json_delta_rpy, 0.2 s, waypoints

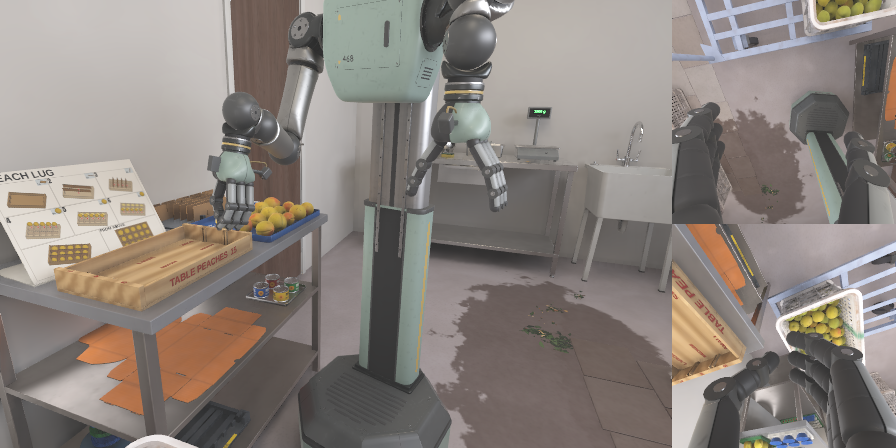R 558 -73 199, 24 -1 -97, 7 100 1, 8, tips 0 -14 145, 23 12 146, 0 12 146, -23 12 146. L 432 366 298, 0 0 -100, 0 -100 0, 126, tips 0 76 145, 23 -74 147, 0 -74 147, -23 -74 147. Base. Camera 1071 576 421, -79 -56 -27, -58 81 2

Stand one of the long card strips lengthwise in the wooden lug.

{"right": {"position": {"x": 9.8, "y": -15.4, "z": -4.9}, "rotation": {"roll": -0.1, "pitch": -8.6, "yaw": -2.0}, "thumb": {"thumb_x": 0.0, "thumb_y": -0.2, "thumb_z": -0.4}, "index": {"index_x": 0.0, "index_y": 0.3, "index_z": 0.1}, "middle": {"middle_x": 0.0, "middle_y": 0.3, "middle_z": 0.1}, "ring": {"ring_x": 0.0, "ring_y": 0.3, "ring_z": 0.1}}, "left": {"position": {"x": -0.3, "y": 0.0, "z": -0.2}, "rotation": {"roll": 0.1, "pitch": -0.1, "yaw": 0.0}}, "base": {"forward": 0.0, "left": -0.1, "turn_left": 0.0}}
